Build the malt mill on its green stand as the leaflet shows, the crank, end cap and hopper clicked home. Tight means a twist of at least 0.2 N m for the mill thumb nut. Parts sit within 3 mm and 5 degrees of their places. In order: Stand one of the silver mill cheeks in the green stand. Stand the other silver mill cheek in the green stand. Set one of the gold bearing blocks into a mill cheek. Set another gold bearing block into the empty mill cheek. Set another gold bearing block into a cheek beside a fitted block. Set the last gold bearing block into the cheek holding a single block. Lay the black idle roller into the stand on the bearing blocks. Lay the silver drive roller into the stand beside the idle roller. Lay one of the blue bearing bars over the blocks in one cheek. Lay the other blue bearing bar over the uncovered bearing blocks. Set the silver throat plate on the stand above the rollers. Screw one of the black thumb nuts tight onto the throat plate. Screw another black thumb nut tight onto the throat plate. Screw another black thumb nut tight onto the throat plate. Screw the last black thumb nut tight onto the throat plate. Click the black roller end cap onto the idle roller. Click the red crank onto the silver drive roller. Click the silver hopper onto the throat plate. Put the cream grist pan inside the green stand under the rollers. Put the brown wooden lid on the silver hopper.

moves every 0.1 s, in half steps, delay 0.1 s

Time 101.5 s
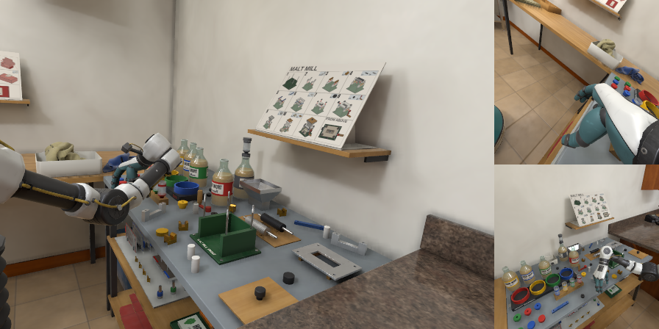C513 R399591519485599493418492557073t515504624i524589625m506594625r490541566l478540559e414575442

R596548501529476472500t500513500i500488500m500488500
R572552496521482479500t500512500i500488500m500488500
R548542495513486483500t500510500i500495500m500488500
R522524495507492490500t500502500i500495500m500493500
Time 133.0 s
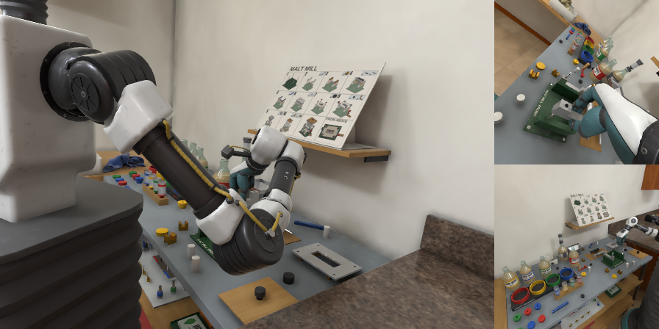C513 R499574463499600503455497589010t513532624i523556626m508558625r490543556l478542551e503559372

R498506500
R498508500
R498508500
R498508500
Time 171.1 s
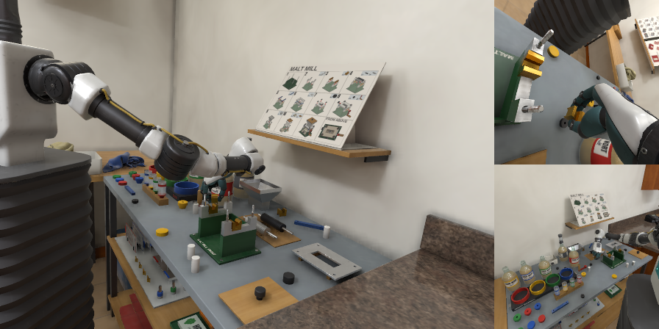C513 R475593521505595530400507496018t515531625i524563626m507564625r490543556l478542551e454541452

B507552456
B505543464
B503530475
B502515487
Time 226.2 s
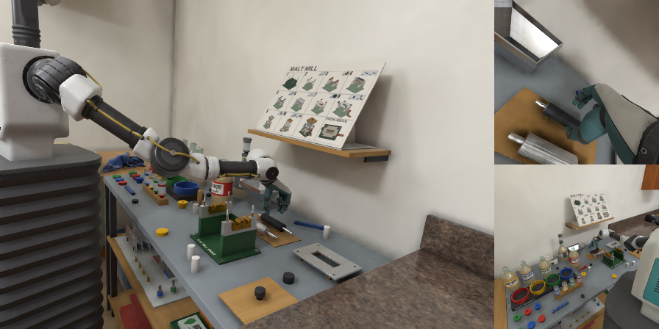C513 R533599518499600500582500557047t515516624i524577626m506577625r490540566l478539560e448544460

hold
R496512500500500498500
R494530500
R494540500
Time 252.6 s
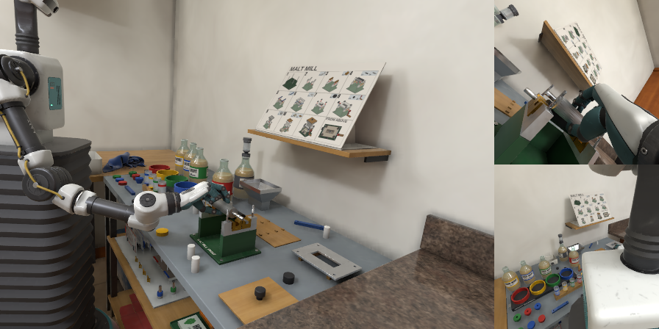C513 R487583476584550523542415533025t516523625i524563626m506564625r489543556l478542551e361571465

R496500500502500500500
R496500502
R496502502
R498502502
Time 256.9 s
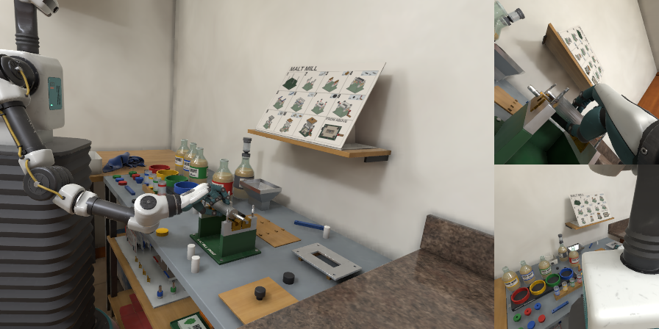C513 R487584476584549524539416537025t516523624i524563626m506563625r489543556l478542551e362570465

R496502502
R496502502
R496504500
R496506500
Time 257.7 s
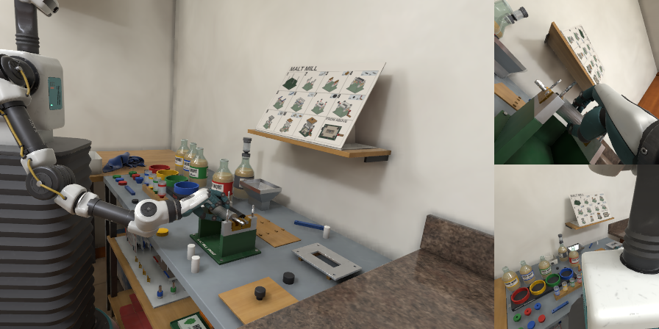C513 R487588476584549523539416537025t515523624i523563626m506564625r489543556l478542551e363570466

R496500502
R498496502
hold
hold
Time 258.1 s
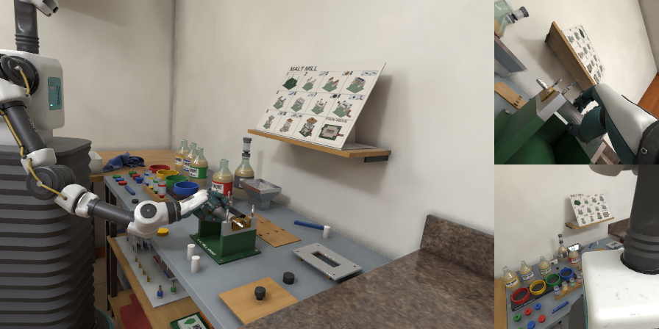C513 R487589476584549523539416537025t515523624i523563626m506564625r489543556l478542551e363570466

R498496502t500518496i499491498m500494498
R498496502500498500500t501500500i500499500m500499500
Rt500498500i500502500m500502500
R496496502t499497499i500505500m500505500
R484490497498502500500t499494499i500513500m500512500r500499502l500500501
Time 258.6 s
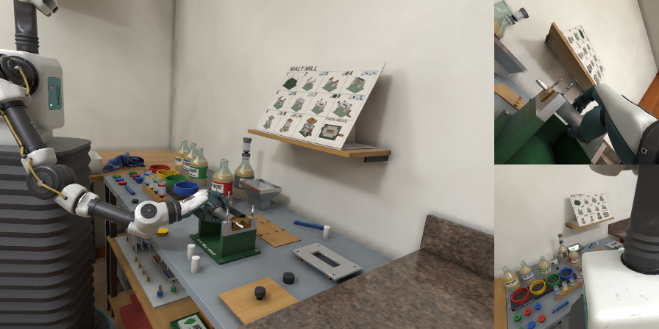C513 R487588476584549524538415537030t516519625i523564626m506564625r489543556l478542551e363570466

R468482492i500510500m500510500r500500504l500499504
R453474487498500500500t499499500i501506499r500499504l500499503
R447470483498494498500t500507501i501495500m500496500r500498508l501498507
R432464474490478495500i501494500
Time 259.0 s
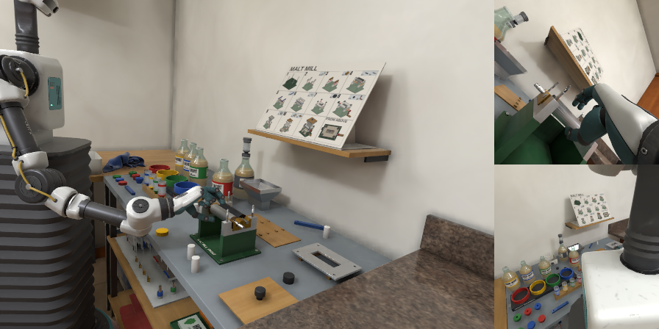C513 R479584474584549524538416538042t515517624i524574625m506574625r490542561l478540556e355573462

R414464463478458495500t500506500
R394472460468444502500t500504499i500497499m500498499
R380484463464436510500t500503500i500500499m500499500
R372496465463436520500
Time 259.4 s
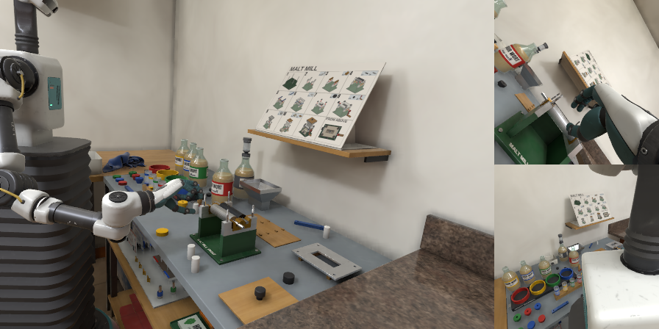C513 R460580467573555540522425563030t515524624i524568625m506569625r490540566l478539560e345569441

R372504465463440528500i500501500
R380510465466448534500
R394510466468458534500
R418508470474468529500
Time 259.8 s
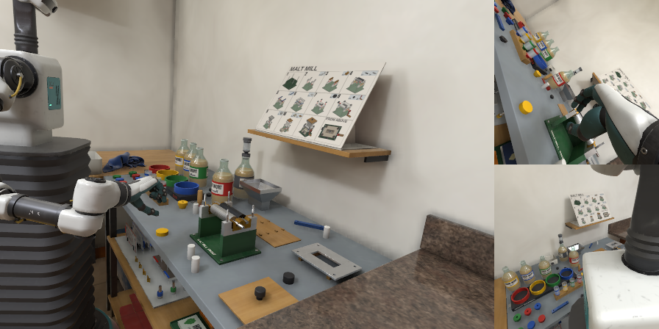C513 R438582461548575546510443582030t515525625i524569625m506569625r490540566l478539560e340561427

R441506477481478521500
R467502486489488513500
hold
hold
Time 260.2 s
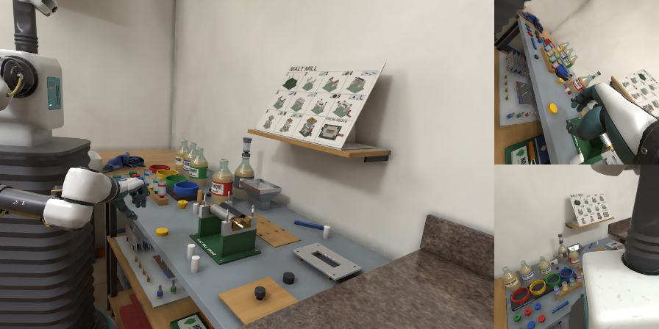C513 R427584457532585542506454589030t515525625i524569625m506569625r490540566l478539560e338554419

hold
hold
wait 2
R500500504
hold
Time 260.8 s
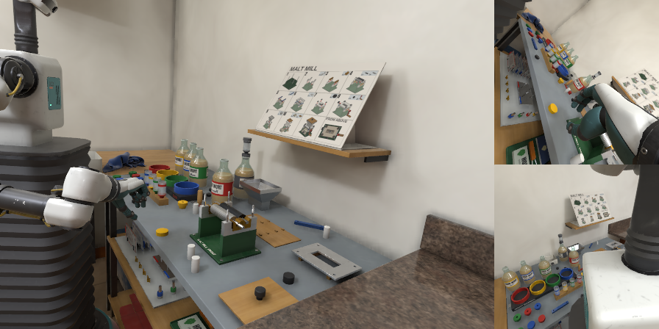C513 R427584457532585542506454589030t515525625i524569625m506569625r490540566l478539560e338554419

hold
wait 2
B500500503
B499500508
B498499515
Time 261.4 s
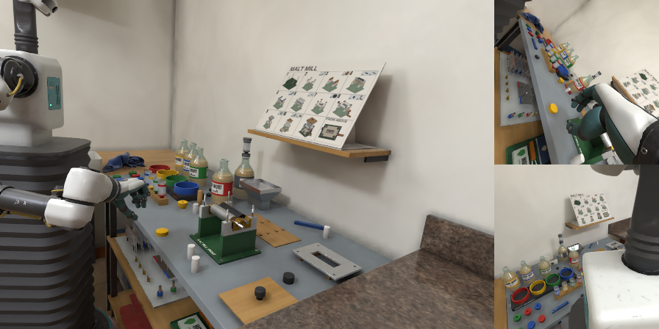C513 R428584458532585542505454589030t515525625i524569625m506569625r490540566l478539560e339554419

B497498521
B496498526
B495498532
B495498538
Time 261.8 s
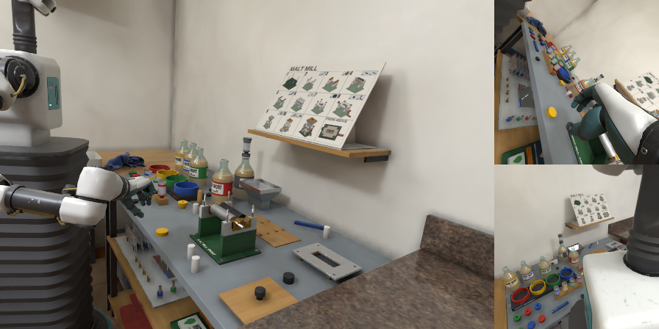C513 R431584464529585544499454589030t515525625i524569625m506569625r490540566l478539560e345554421

B494497543
B493497548
B493497554
B492496558
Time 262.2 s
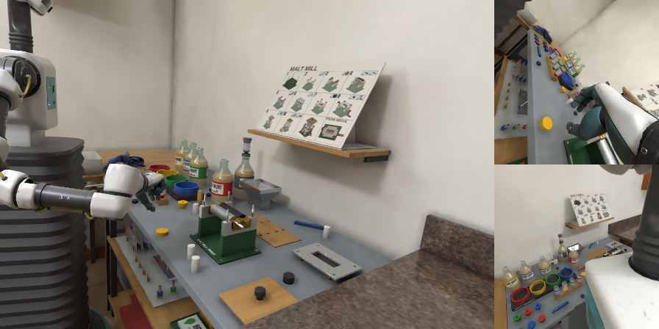C513 R435584477523585547489454588030t515525625i524569625m506569625r490540566l478539560e354554423

B491496562
B491496566
B491495571
B490495575
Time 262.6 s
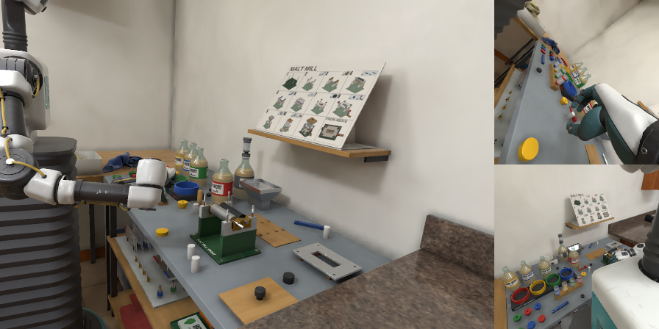C513 R438584500513585551470454584030t515525625i524569625m506569625r490540566l478539560e372554432

B490495577
B489495579
B489494581
B489494583
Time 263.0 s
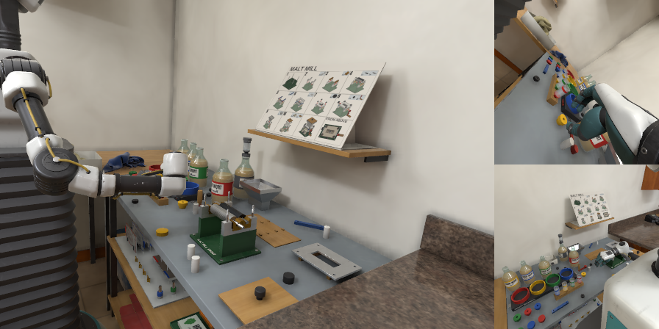C513 R436584527501585552452454575030t515525625i524569625m506569625r490540566l478539560e388554445

B488494586
B488494587
B489494585
B489494586
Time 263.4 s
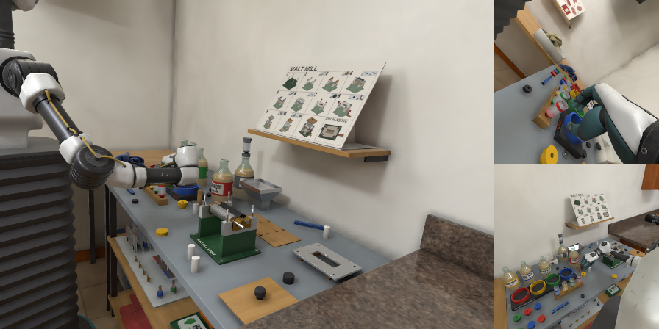C513 R427584554488585551434454560030t515525625i524569625m506569625r490540566l478539560e401554463

B488494587
B488495586
B489495583
B489494583
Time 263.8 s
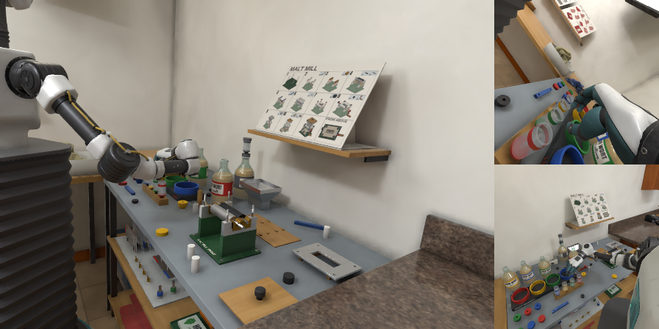C513 R410584578475585546421454541030t515525625i524569625m506569625r490540566l478539560e409554484

B489494580
B489495579
B490495575
B490495572
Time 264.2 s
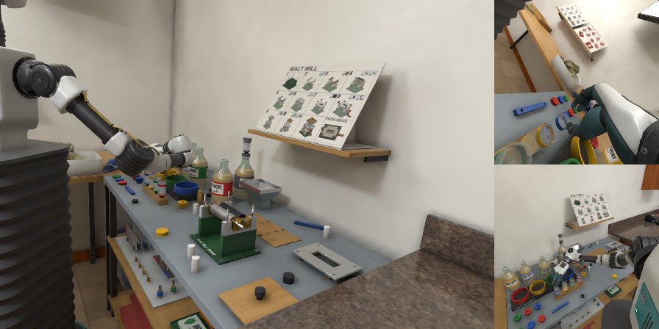C513 R393584595466585540414454524030t515525625i524569625m506569625r490540566l478539560e411554499

B490495570
B491496564
B492496560
B493497555
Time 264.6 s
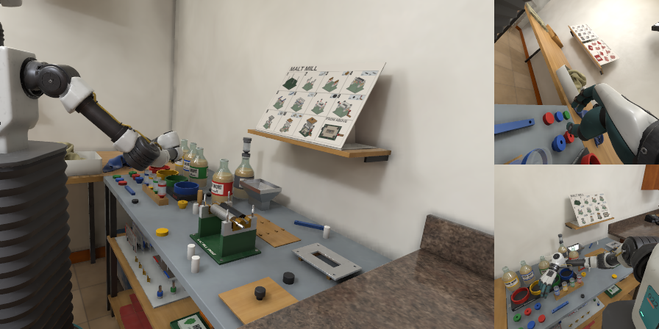C513 R373584607458585532411454505029t515525625i524569625m506569625r490540566l478539560e411554517

B493497552
B494497547
B494497541
B495498534
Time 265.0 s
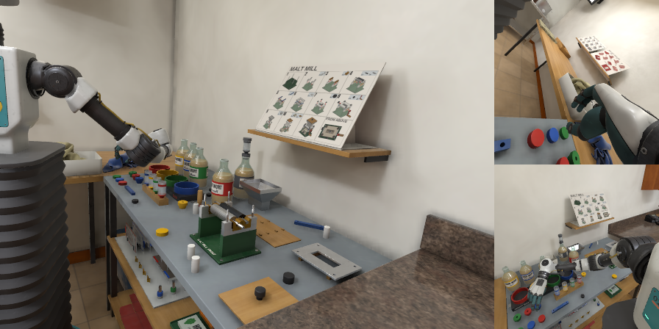C513 R356584613454585525411454491029t515525625i524569625m506569625r490540566l478539560e407554531

B496498530
B497498525
B497499518
B498500512
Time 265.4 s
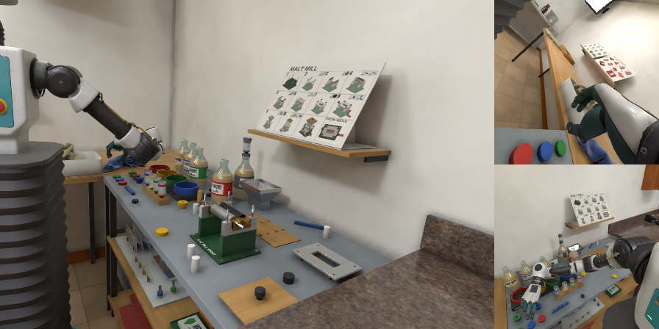C513 R346584615452585520413454483029t515525625i524569625m506569625r490540566l478539560e405554538

hold
hold
hold
R513512483499492490500
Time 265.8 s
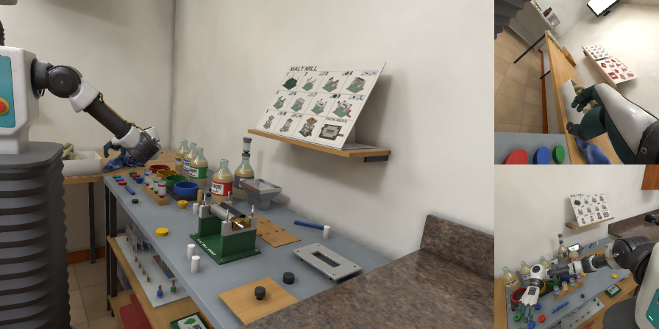C513 R344584616451585519413454481029t515525625i524569625m506569625r490540566l478539560e404554540

R528528466501484478500
R547544447500474468500
R561550435498468460500
R572552428496464456500
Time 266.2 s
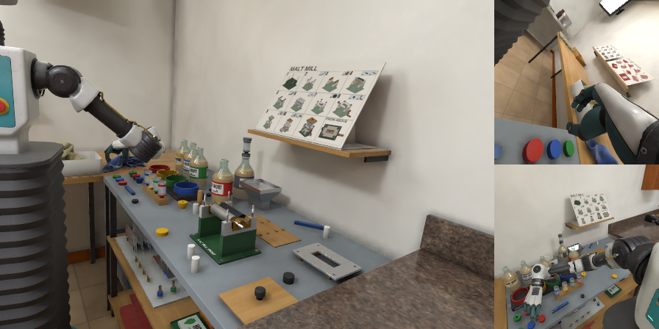C513 R349589610460591515410465473029t515525625i524569625m506569625r490540566l478539560e407552538

R578548428494464456500
R576538434492468460500
R569528444492470464500
R556518457492476470500
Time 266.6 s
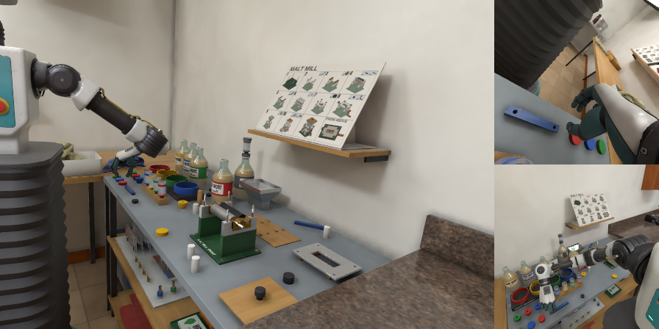C513 R365600596485599506412489453029t515525625i524569625m506569625r490540566l478539560e413546535

R542510468493484478500
R523502483495492488500
hold
hold
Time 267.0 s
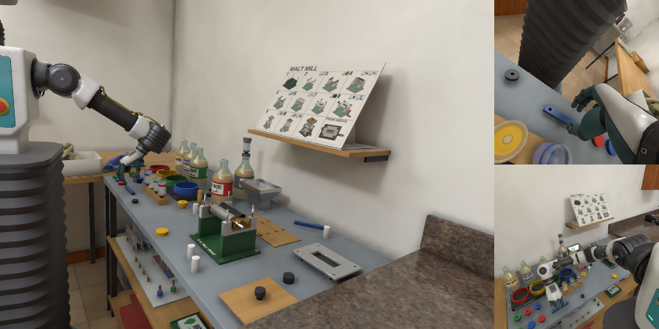C513 R375603589500600500418500442029t515525625i524569625m506569625r490540566l478539560e416543535

hold
hold
hold
R496520498
R494540498
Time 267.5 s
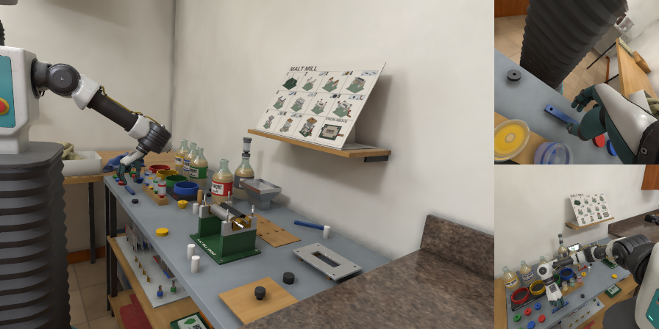C513 R375604589500600500418500442029t515525625i524569625m506569625r490540566l478539560e416544535

R494550498
R496542500t500506500i500496501m500495500
R498526500500498500500
Rt500506500i500495500m500495500
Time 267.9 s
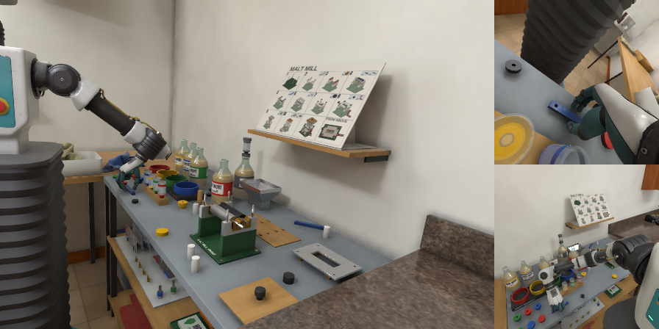C513 R374612589500600500418500442025t515527625i524568626m506567626r490540566l478539560e412549534

R498498500500500500500t500505500i500493500m500495500
R498500500500502500500t499506500i500493500m500495500
Rt499507500i500494500m500495500
Rt499507499i500493499m500494499
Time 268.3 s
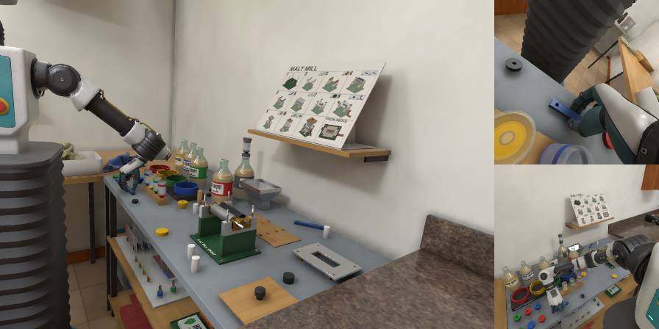C513 R375613589500600500418500442014t516532626i524560626m506560626r490540566l478539560e411550534

Rt500507498i499496499m500497499
Rt501515495i498493497m500495497r500500498l501500498
Rt502522492i498490496m500492496r500500497
Rt502523491i498490496m500491495l501500497
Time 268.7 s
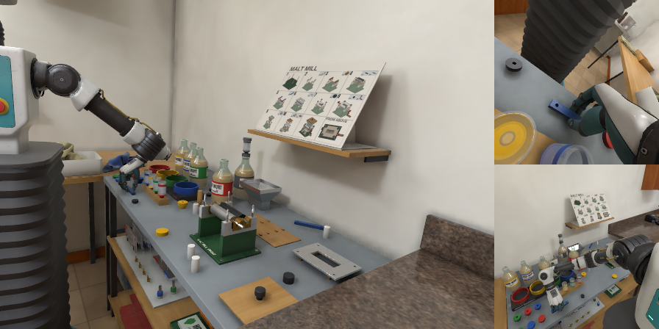C513 R375613589500600500418500442012t515532625i524559626m506559625r490540565l479539559e411550534

Rt502523491i498489496r500500497l501500497
R496488498t502523492m499490496r500500497
R496470498l500500498
R496448504496500500500r500501497l500500498
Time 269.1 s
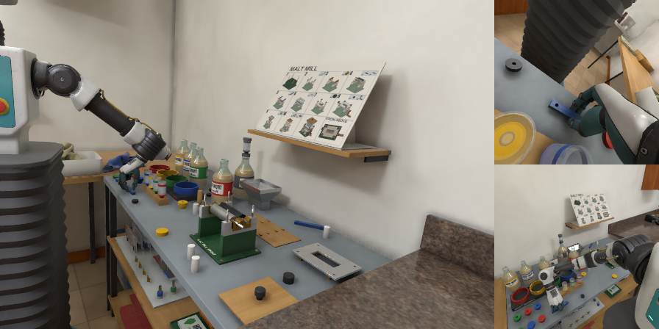C513 R374611589500600500418500442011t515533625i524559626m507559625r490540561l479539555e412549534

R497430514490504503500
R492418534484516507500m499490495r500501497l500501498
R491412557483532511500
R490418571485542515500
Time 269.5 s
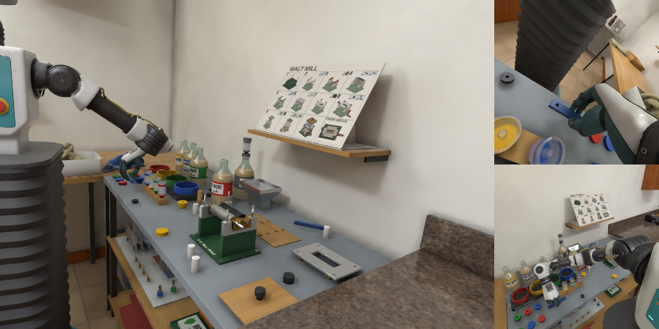C513 R373596595495600492413492451011t515533625i524559626m506559625r490541558l478540553e412545540

R492428573487546517500r500501498l500501498
R493446560491542515500
R497460546495532512500
R498474528496520508500
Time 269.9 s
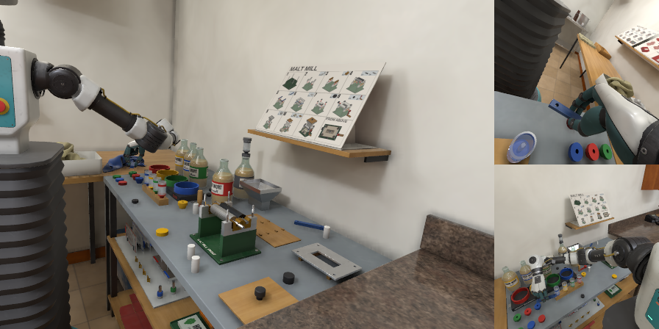C513 R372586606483598487405481476011t515533625i524559626m506559625r490542556l478541551e410544545

hold
R498494502500504500500
hold
hold
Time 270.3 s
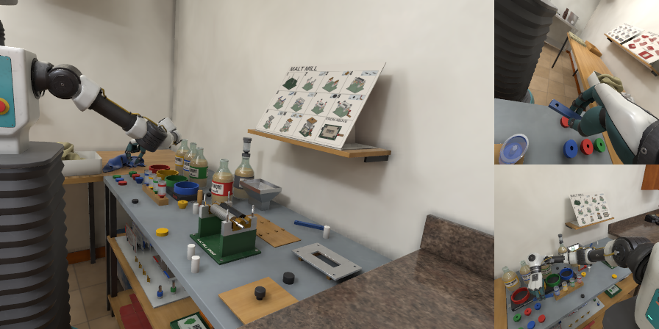C513 R372584609480597487404478483011t515533625i524559626m506559625r490542556l478541551e409544547

hold
B497499495
B493498485
B488496473
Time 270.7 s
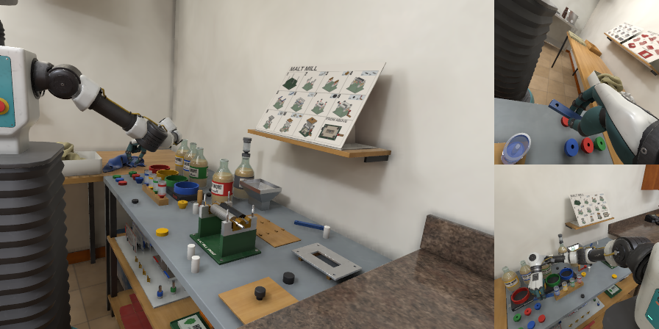C513 R375584607480597488404478484011t515533625i524559626m506559625r490542556l478541551e411543544

R502496492 B483494461
B478493451
B473492442
B470492435
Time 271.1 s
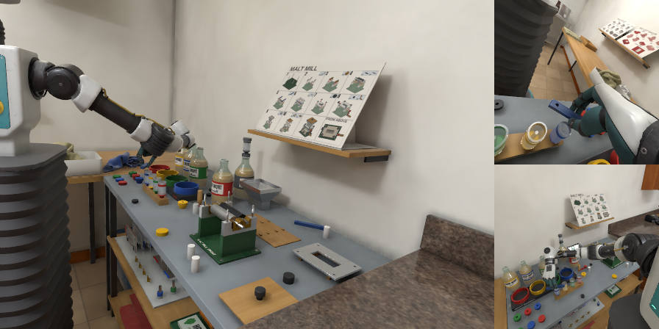C513 R393584592479597490403478496011t515533625i524559626m506559625r490542556l478541551e420543528

B467491429
B466491425
B464490421
B464490421
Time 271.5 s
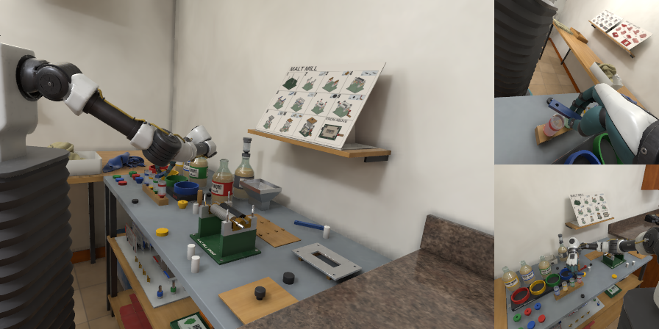C513 R421584559477597495404478517011t515533625i524559626m506559625r490542556l478541551e434543493

B464490422
B466491425
B467491428
B470492435
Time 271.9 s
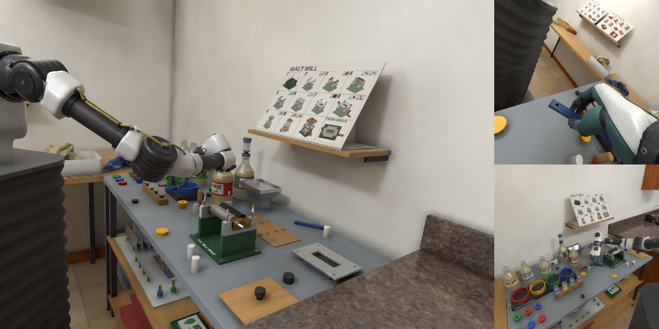C513 R445584514477597502411478541011t515533625i524559626m506559625r490542556l478541551e439543441

B473493441
B478494451
B483494462
B488496472
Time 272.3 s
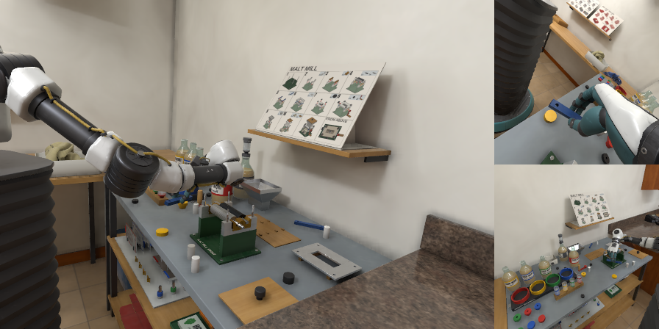C513 R452584486477597505418478553011t515533625i524559626m506559625r490542556l478541551e437543418

B493498483
hold
hold
hold
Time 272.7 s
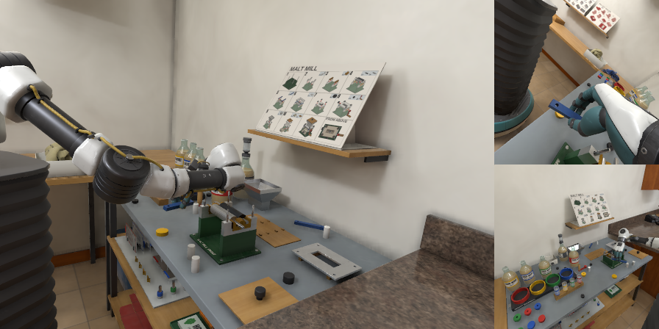C513 R453584479477597506420478556011t515533625i524559626m506559625r490542556l478541551e435544408

hold
hold
hold
hold
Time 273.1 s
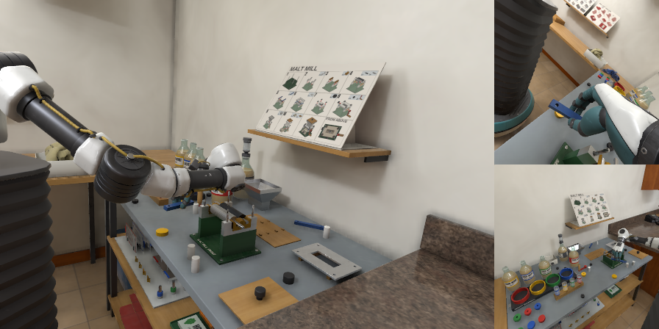C513 R454584479477597505420478556011t515533625i524559626m506559625r490542556l478541551e435543408

Rt503523492r500501500l500501500
hold
hold
R506472508496502498500
R521448517494506496500
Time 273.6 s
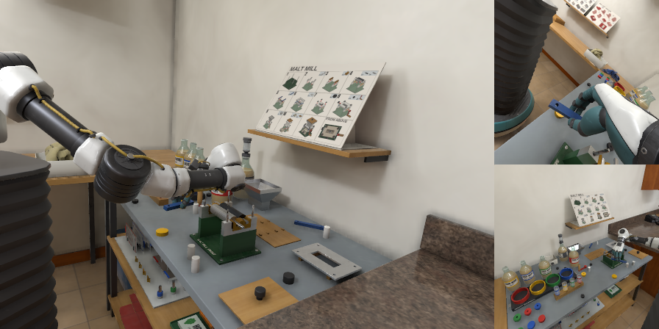C513 R454584479477597505420478556011t516533625i524559626m506559625r490543556l478542551e435543408

R546428532491516490500
R569428544491526482500
R589434551493536478500
R593450549495540476500
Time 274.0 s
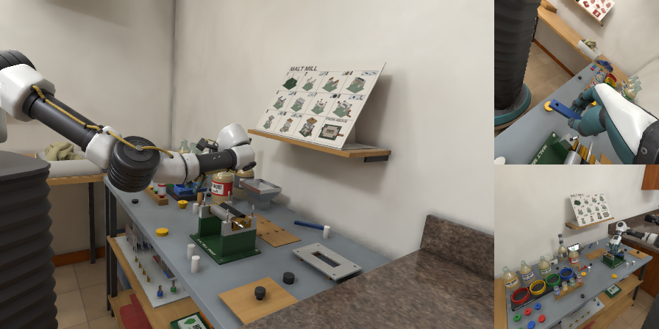C513 R467570487487599502428489569011t516533625i524559626m506559625r490543556l478542551e440538418

R582480540495536478500
R562508529497530482500
R535526516497518490500
R512528505
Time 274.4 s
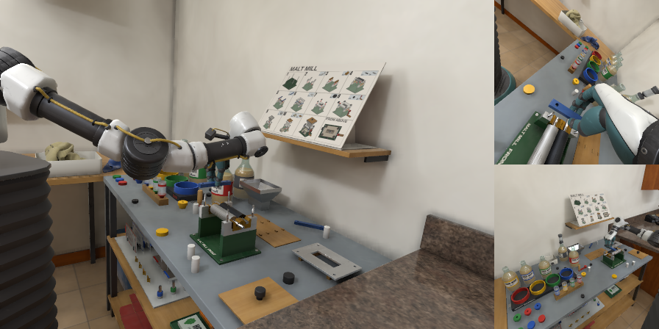C513 R481570493498600501443498582011t516533625i524559626m506559625r490543556l478542551e441535425

R500518500
hold
R496498498500500498500
hold
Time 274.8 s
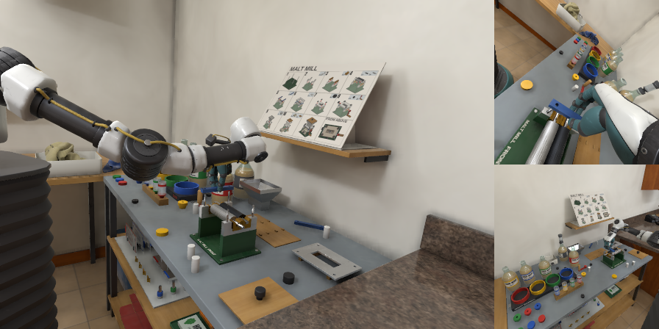C513 R481573493499600500444499583011t516533625i524559626m506559625r490543556l478542551e441536425

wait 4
R496494498
hold
hold
hold
